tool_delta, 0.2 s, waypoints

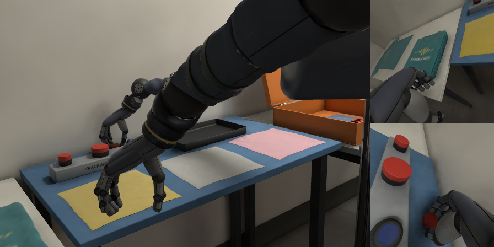R -273 410 1264, -3 100 0, -99 -3 -10, 30, tips 15 25 124, 21 70 125, 3 71 126, -13 64 122, -28 66 110. L -102 298 584, 0 100 0, 98 0 -21, 57, tips 15 -10 124, 21 -83 126, 4 -83 125, -13 -83 122, -28 -85 109. Base. Camera 441, -1 26 96, 100 6 0

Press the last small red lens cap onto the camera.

R501500464500500500485t503535486i499477493m501486496l500500500 L500500500500500500499i500500500m500500500r500500500l500500500 B500500500
